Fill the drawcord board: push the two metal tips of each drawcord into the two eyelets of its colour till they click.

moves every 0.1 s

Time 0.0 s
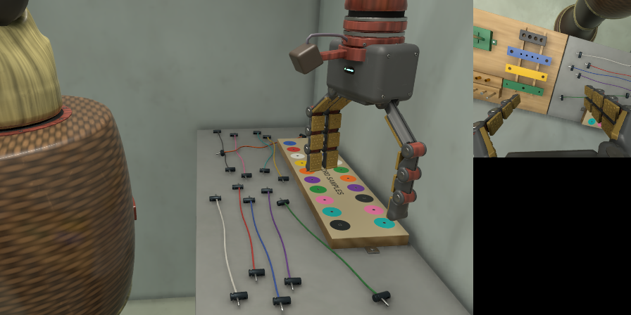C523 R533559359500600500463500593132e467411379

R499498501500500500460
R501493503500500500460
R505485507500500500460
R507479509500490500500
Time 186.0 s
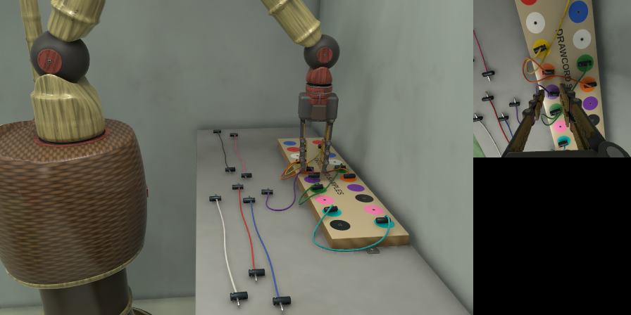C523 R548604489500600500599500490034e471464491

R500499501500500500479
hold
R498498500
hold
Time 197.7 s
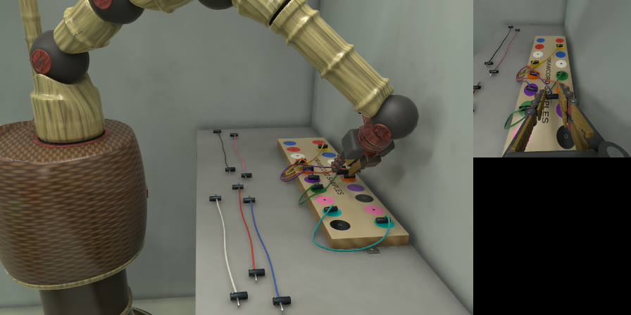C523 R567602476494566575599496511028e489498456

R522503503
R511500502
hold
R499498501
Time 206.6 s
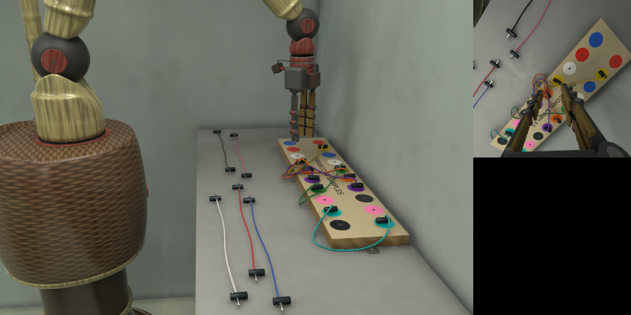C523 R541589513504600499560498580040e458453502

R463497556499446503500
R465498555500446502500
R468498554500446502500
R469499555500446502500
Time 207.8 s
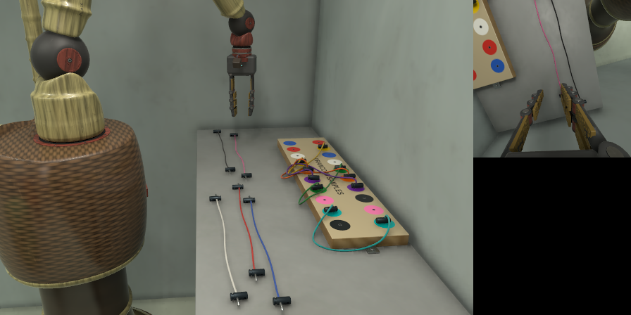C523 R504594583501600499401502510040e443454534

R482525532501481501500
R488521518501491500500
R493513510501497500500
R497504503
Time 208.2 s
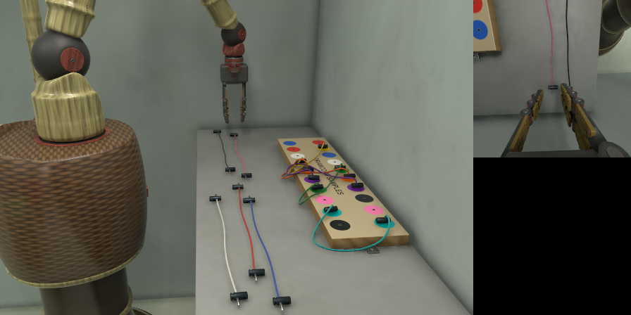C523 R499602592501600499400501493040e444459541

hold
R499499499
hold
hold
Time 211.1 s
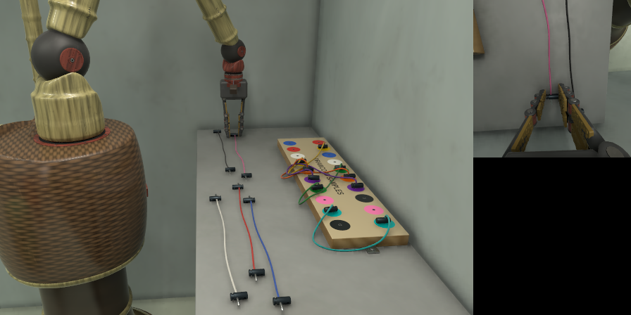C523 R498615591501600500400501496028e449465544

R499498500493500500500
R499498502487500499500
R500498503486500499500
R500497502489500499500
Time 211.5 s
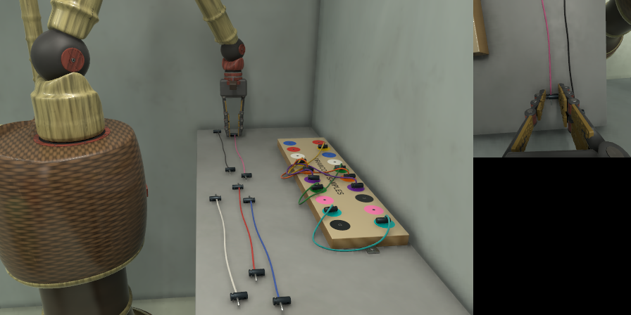C523 R498615592501599486400501496028e449468550

R500493500
R499487497498500500500
R500477492
R500473488
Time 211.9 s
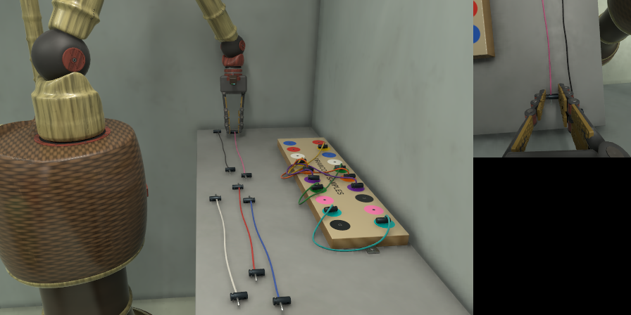C523 R498611591501598481400500496028e447467550

R500479491
hold
hold
hold
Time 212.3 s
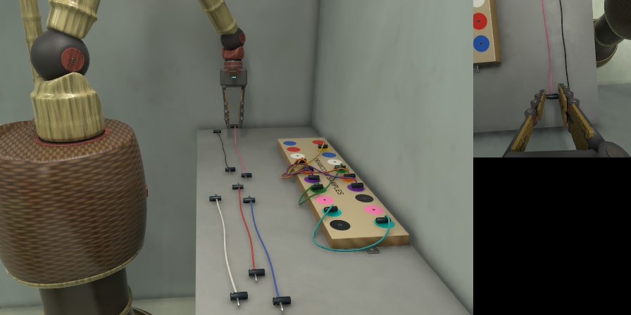C523 R498606589501598481400500496028e446464548

hold
R499496497
R500486494
R501472489500502500500
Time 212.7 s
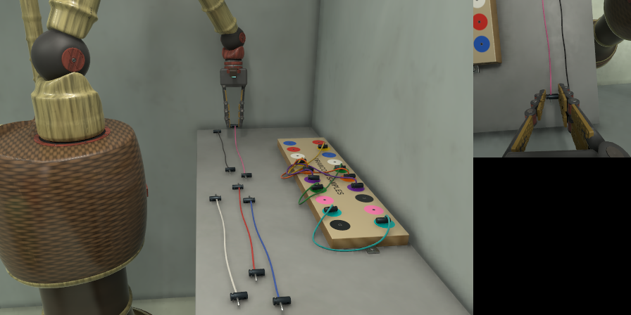C523 R498605588501598481400500496028e446463547

R502454479500512499500
R504444467500524500500
R510448453500534500500
R516461441500541501500
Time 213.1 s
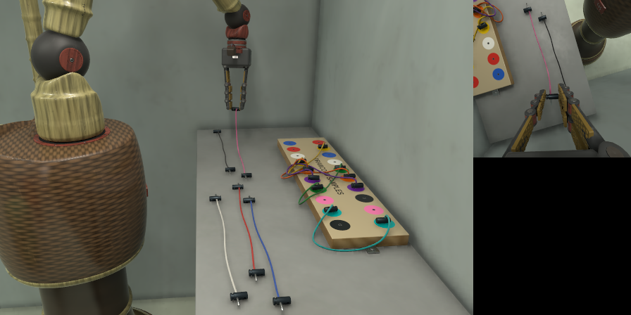C523 R500585577497598482403501524028e441452534

R519476432499546501500
R521483430499549500500
R521490429499552500500
R522493429499554500500
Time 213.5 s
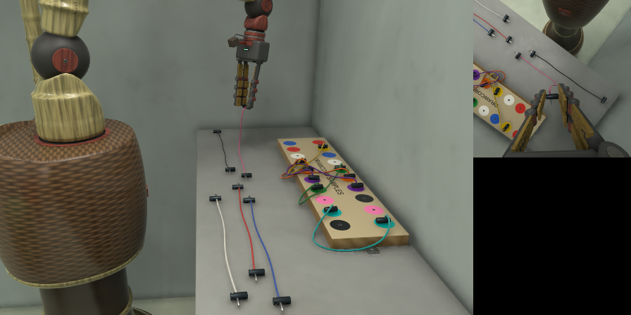C523 R508578550486598489438500579028e443447518

R522496429499555500500
R523498430499555500500
R524499431499555500500
R525501432500555501500
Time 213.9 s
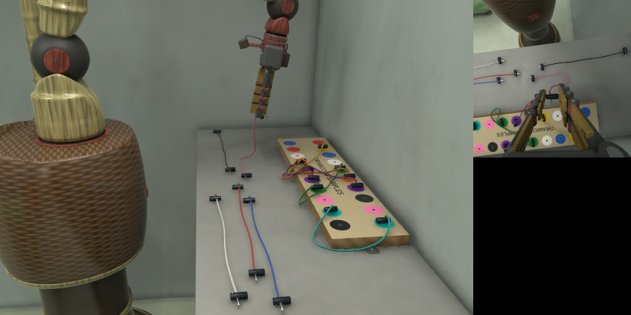C523 R517577522481598502510500599028e448446503

R526502433501554503500
R528504433503552506500
R530506434508548511500
R530509436515545514500
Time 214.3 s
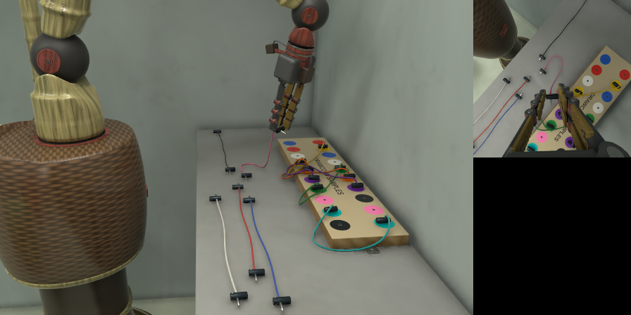C523 R528579495481595522574499567028e457451487

R531515438522542514500
R533521441526540511500
R535531448527537507500
R535537457525534504500
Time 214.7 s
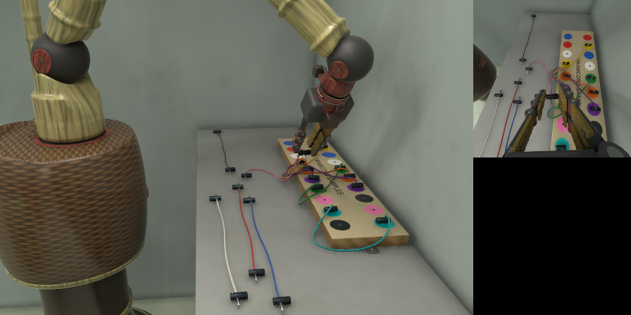C523 R541588470489578562599500517028e471470460

R528537471519525501500
R520532483511516499500
R512522495504508498500
R506515500
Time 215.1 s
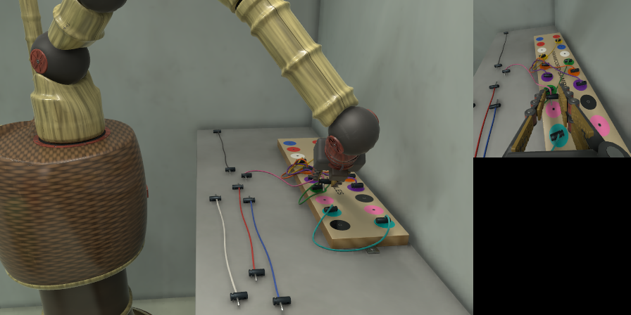C523 R551601460507564577600501491028e477487446

R502507502
R500502502
hold
hold
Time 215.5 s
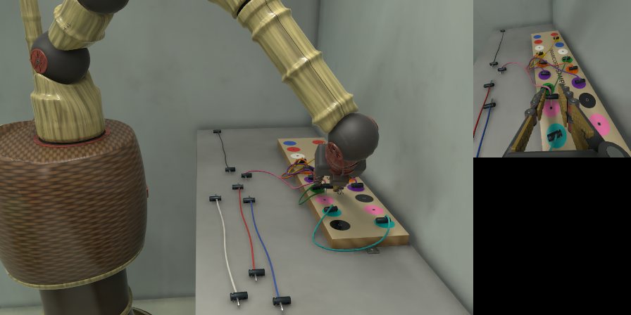C523 R551603461508564576600500490028e477488446

hold
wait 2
R498498503
hold
hold
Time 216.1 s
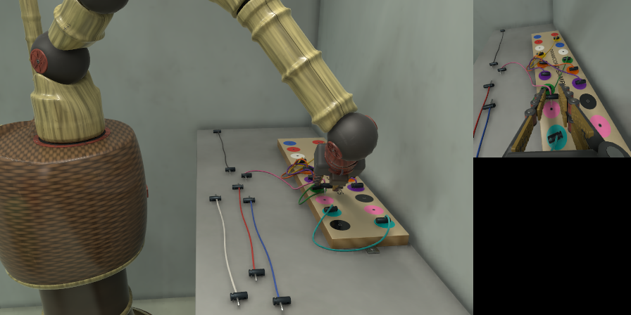C523 R551603461507565576600500490028e477488446

hold
hold
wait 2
R498499497
R497500494
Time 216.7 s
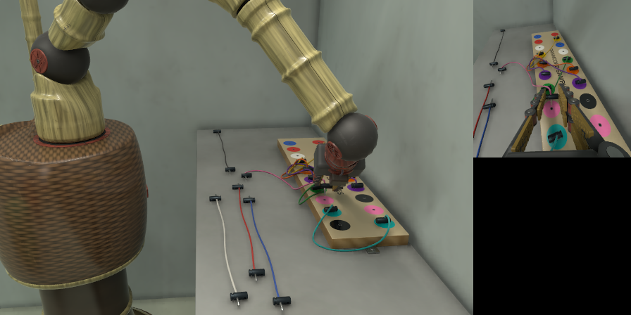C523 R551603461508565576600500490028e477488446

R497501493
R498502496
R499503500
R499504502
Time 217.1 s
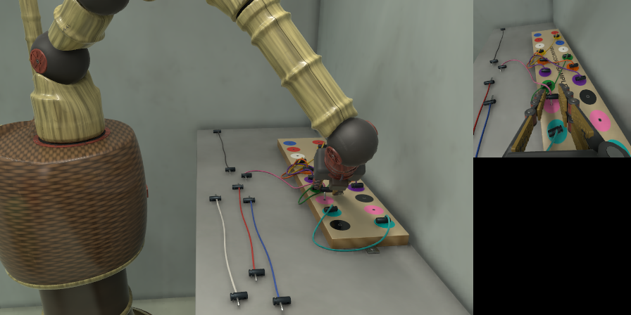C523 R551605459508564576600500490028e477490445

R499504502
R498503501
hold
hold
hold
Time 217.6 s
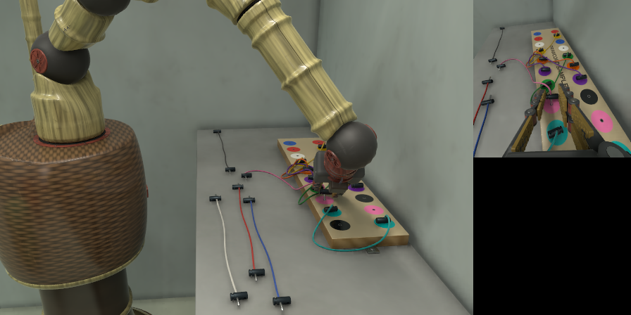C523 R551606459508564576600499490028e478491445

R499499498498500500500
R499499497495500500500
R498499496490500501500
R498500496486500501500
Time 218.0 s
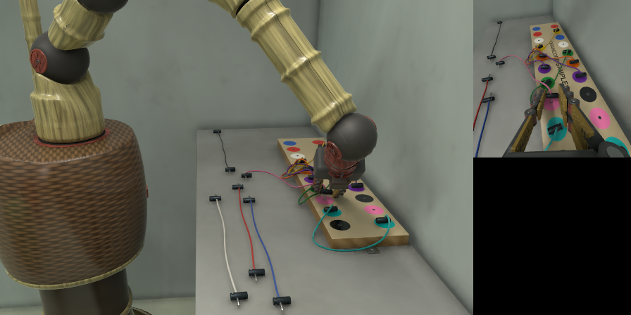C523 R551606458507571571600500490029e477488446

R498500497483500502500
R498500498480500502500
R498500500478500502500
R498500501476500502500
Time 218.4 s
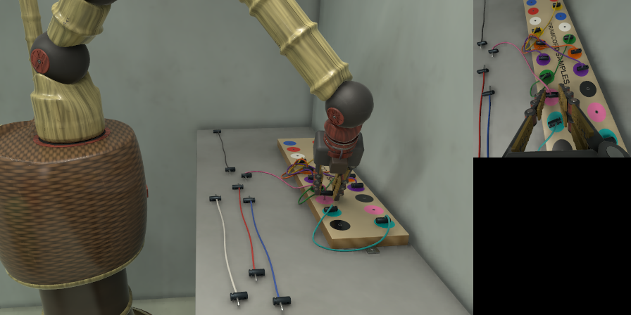C523 R551607458505587549600500490029e475479455

R498500503475500502500
R498500504475499502500
R498501504476499502500
R498501503477500502490
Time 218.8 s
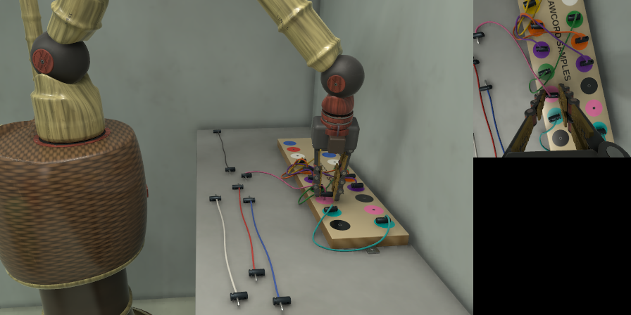C523 R551608459502598518600500490028e474471467

R499502502481500502490
R498502501486500502490
R498503500492500501500
R497503500
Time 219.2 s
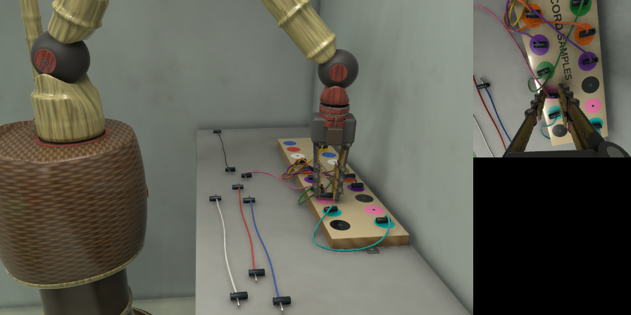C523 R551608459500600500600500490028e474469475

R497503500
R496504501
hold
hold
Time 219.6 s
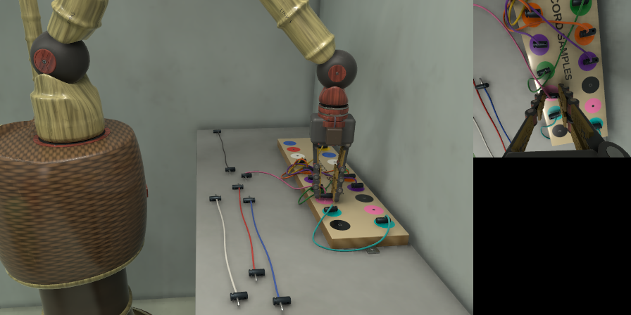C523 R551609459501600500600499490027e474469475

R496503501500500501500
hold
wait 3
R497502501500500501510
R498500501500500501507
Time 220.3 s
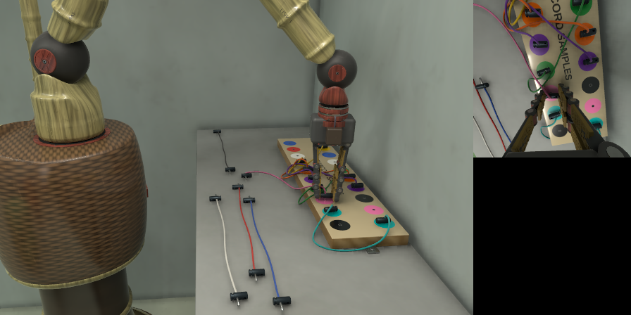C523 R551609459501600499600499491027e474469476

hold
R498498501
R498490503
R498480505
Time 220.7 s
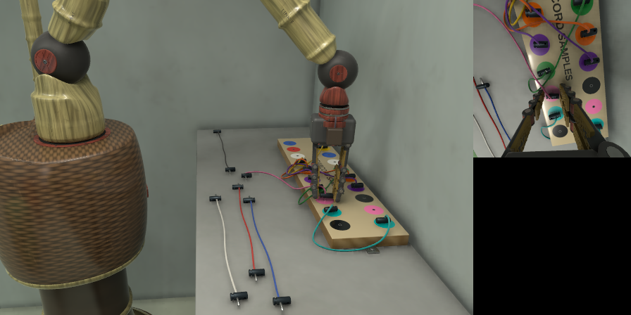C523 R551608460500600500600500491034e474469476

R498482505
R498491502
hold
R500499500501500500479
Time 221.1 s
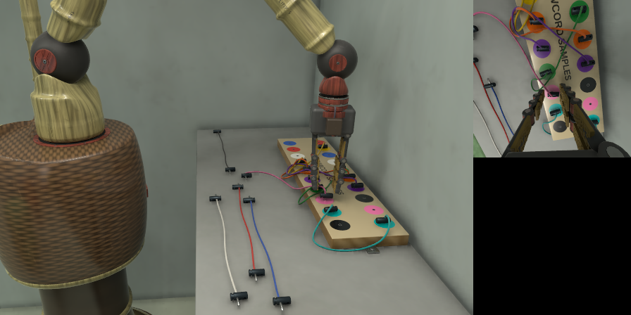C523 R551604461500600500600500491034e472466477

hold
hold
hold
hold
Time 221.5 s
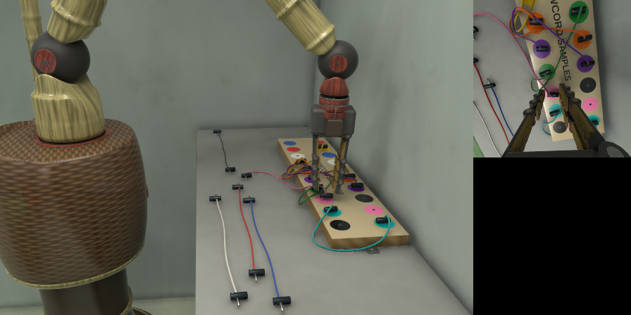C523 R551604461500600500600500491029e472466476

hold
R499498500
hold
R499499500
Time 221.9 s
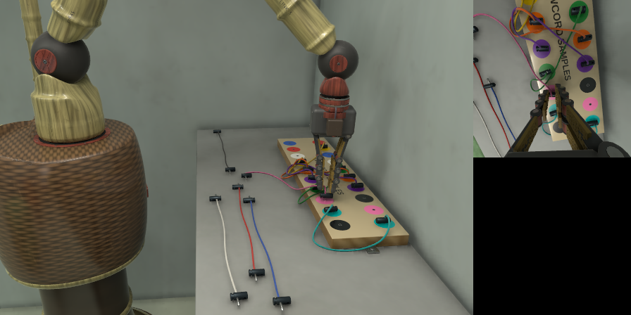C523 R551604461500600500600500491013e472466476

R498504501
R497509501
R496511501
R495510501
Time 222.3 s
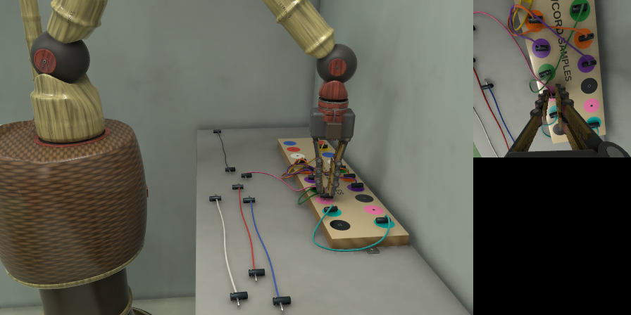C523 R551606461501600500600499491013e473467476

R494513502
R493515502
R493514501
hold
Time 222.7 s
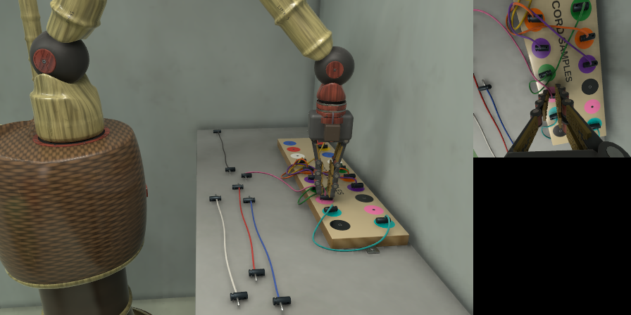C523 R551607461502600500600498491013e473468476

hold
R496505500
R498498500501501502526
R498488500
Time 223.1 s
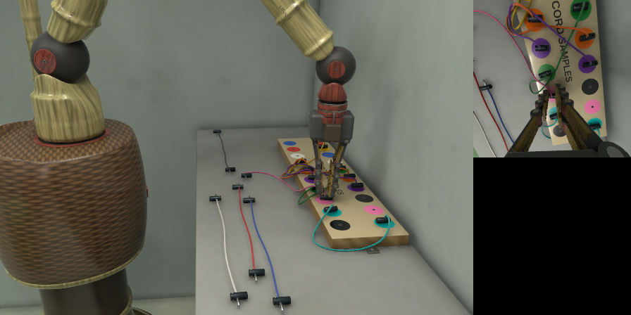C523 R551607461500600500600500490013e473468476

R495476503500500501500
R485464513500499500500
R473460525500497500500
R460469539500496500500
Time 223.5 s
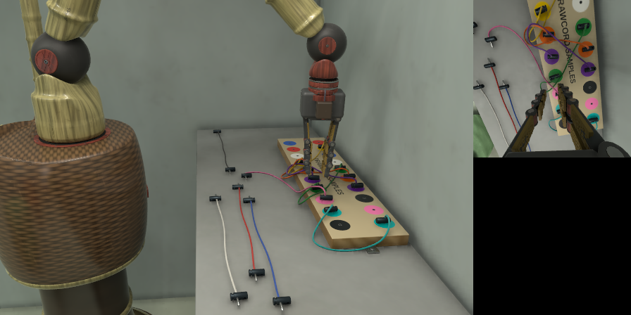C523 R544594467501600500600499493030e465459480

R451481548500494501500
R445493553500493501500
R445498553500493501500
R445507551501493501500
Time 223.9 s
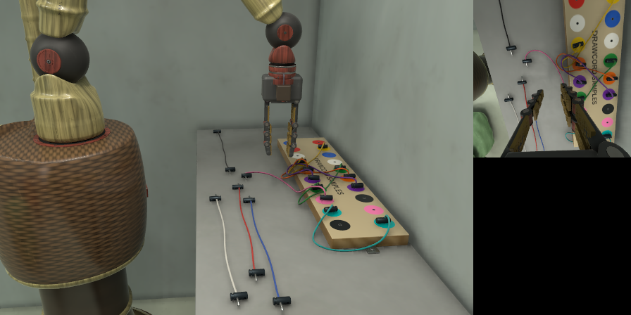C523 R523592489501600499600499502039e451448490

R449513548501494501500
R458520540501496501500
R468524530501497501500
R480521519
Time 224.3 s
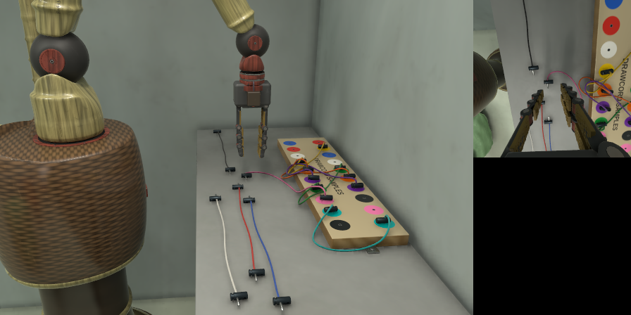C523 R508600504500600499600500508039e445447497

R488514511
R494505504
hold
hold
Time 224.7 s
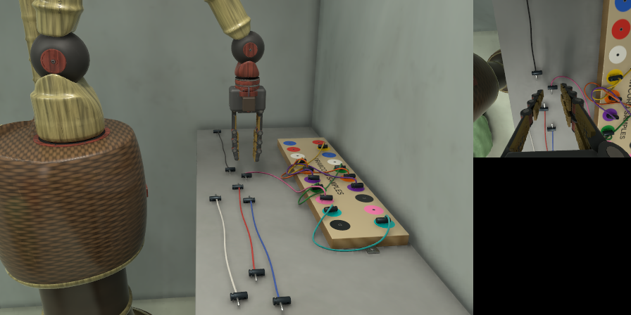C523 R506603506500600500600500508039e446448499

hold
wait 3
R500499499
hold
hold
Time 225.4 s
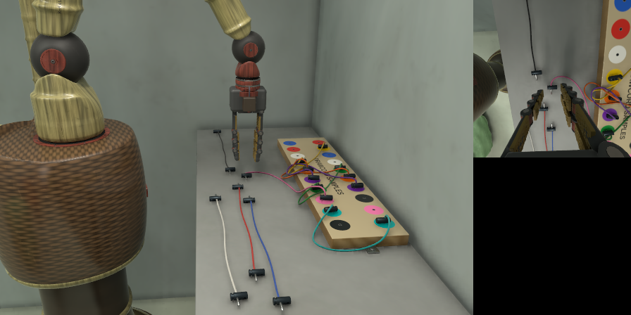C523 R506603506500600500600500508039e447448498

hold
hold
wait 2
R499511503493499499500
R498522507488497498500
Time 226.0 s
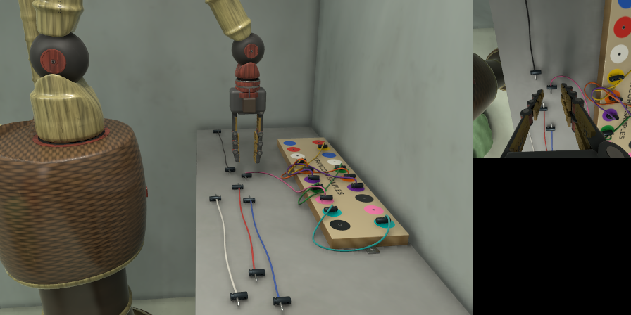C523 R506606506500600495600500508039e447449500

R498527508490497499500
R500520504
R499514499
R498509498
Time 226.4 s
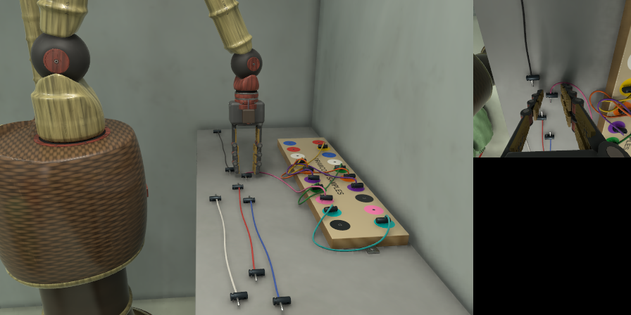C523 R506614508501599489599501510039e453455505

R499505498
hold
R499499500
R499499500500500500487
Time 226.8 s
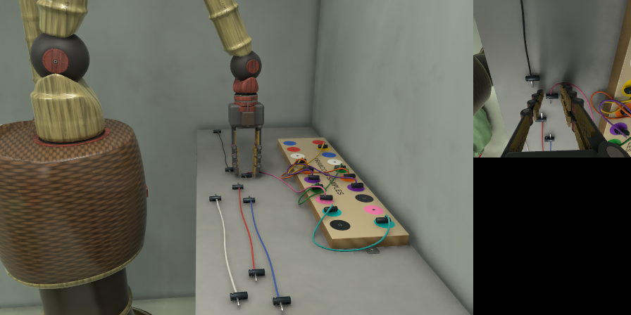C523 R506615508501599489599500510039e454456505

hold
hold
hold
hold
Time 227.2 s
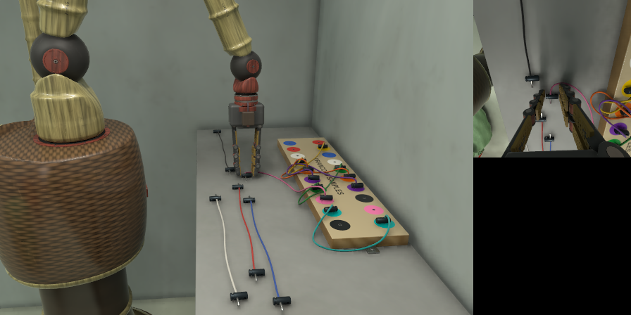C523 R506615508501599489599500510029e454456505

hold
R498499499501500500500
R498499498507500501500
R499498497513500502500
